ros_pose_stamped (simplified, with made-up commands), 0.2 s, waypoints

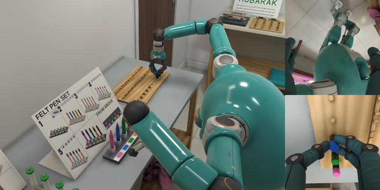R 456 -494 59, 0 0 -100, 98 -19 0, 6, tips 0 -12 144, 12 11 145, -12 11 146. L 248 320 210, -34 -24 -91, 60 -80 -1, 126, tips 0 75 145, 12 -74 147, -12 -74 147. Base. Camera 152 947 888, 22 -80 -56, -96 -27 0
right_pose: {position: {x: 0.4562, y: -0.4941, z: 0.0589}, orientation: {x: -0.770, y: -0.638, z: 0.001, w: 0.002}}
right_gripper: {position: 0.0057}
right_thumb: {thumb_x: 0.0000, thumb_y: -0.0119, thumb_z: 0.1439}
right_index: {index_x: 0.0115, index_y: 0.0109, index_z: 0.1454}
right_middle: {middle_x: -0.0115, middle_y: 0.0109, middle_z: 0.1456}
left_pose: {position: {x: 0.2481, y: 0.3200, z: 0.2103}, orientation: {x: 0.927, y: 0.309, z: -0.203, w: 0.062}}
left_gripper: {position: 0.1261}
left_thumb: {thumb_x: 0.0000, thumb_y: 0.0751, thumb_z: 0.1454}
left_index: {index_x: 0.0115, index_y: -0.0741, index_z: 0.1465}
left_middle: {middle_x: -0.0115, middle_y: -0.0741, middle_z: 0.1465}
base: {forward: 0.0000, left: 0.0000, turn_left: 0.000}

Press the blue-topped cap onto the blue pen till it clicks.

right_pose: {position: {x: 0.4567, y: -0.4850, z: 0.0790}, orientation: {x: -0.769, y: -0.639, z: 0.001, w: 0.002}}
right_gripper: {position: 0.0000}
right_thumb: {thumb_x: 0.0000, thumb_y: 0.0037, thumb_z: 0.1365}
right_index: {index_x: 0.0115, index_y: -0.0018, index_z: 0.1399}
right_middle: {middle_x: -0.0115, middle_y: -0.0019, middle_z: 0.1401}
left_pose: {position: {x: 0.2480, y: 0.3201, z: 0.2103}, orientation: {x: 0.927, y: 0.309, z: -0.203, w: 0.062}}
base: {forward: -0.0001, left: 0.0000, turn_left: 0.000}
